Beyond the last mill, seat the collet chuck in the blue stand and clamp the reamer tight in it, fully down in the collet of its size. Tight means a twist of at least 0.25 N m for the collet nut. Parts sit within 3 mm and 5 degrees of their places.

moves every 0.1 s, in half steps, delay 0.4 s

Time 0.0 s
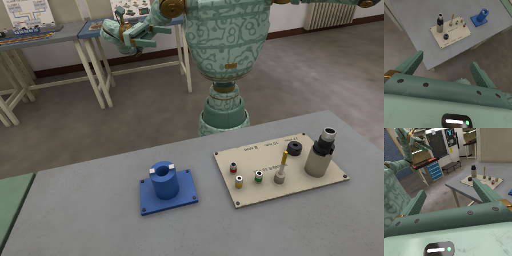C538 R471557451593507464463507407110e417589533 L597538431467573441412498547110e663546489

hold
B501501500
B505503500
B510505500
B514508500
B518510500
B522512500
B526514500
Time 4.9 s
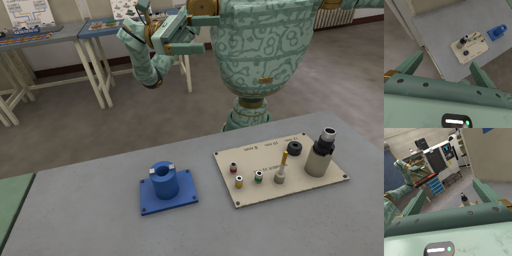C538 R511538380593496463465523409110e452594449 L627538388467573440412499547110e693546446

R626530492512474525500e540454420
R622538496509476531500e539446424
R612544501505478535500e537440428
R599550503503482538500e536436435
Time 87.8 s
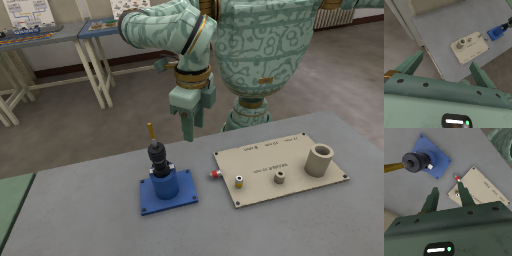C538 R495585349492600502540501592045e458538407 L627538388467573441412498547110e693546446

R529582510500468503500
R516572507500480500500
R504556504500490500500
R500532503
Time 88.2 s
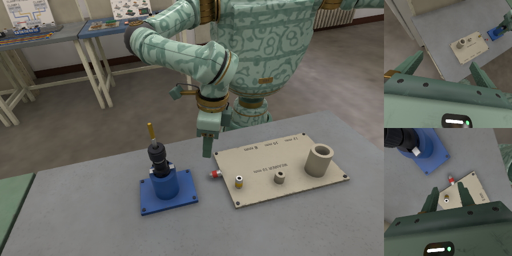C538 R503601351489599500513501599045e461545406 L627538388467573441412498547110e693546446

hold
R500498500
hold
R500502500500500500496
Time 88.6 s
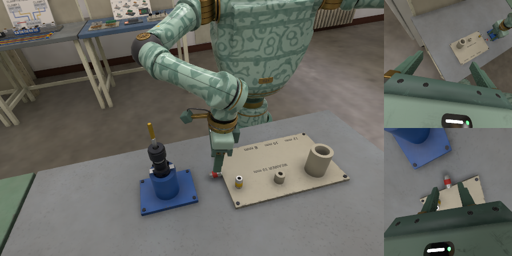C538 R507616352488599499497500600045e464553405 L627538388467573441412498547110e693546446

R499516499499500499500
R494530497
R493534499499500499500
R496528499
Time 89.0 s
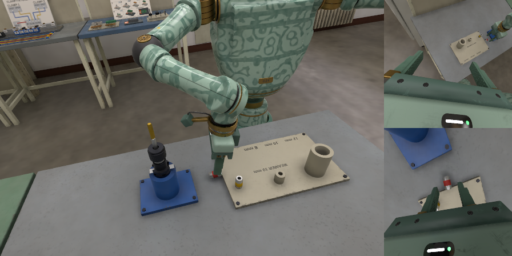C538 R507617352488599499496501600045e464554405 L627538388467573441412498547110e693546446

R497522500
R497516500
R500508500
R500502500
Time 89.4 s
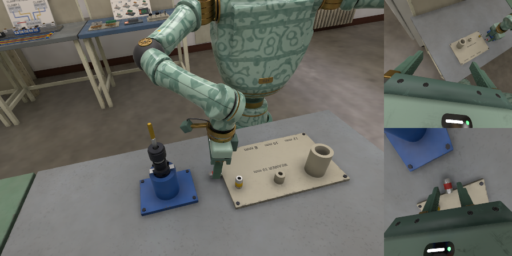C538 R506622352489599498496501600041e464557406 L627538388467573441412498547110e693546446

hold
R499500501500500500460
hold
hold
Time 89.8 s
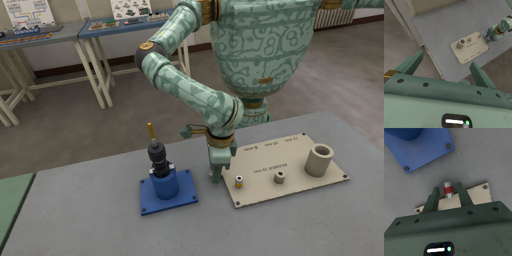C538 R506626352489599498496501600041e464559406 L627538388467573441412498547110e693546446

hold
hold
hold
R501478501
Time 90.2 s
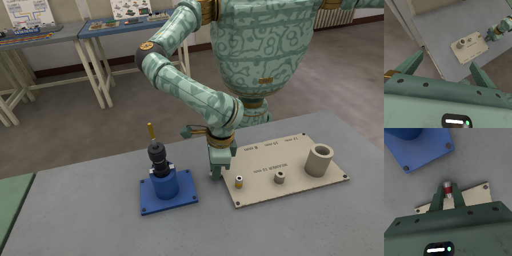C538 R506626352489599498496501600019e464559406 L627538388467573441412498547110e693546446

R510460504
R536456515500500508500
R563466526501502517500
R582478533501502525500
R589488537499502527500
